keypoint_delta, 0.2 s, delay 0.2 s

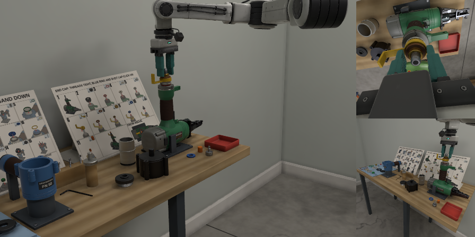R -54 258 1494, 0 100 0, 66 0 75, 40. Camera 555, -1 28 96, 100 3 0

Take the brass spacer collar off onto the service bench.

R500500500526500530474500470
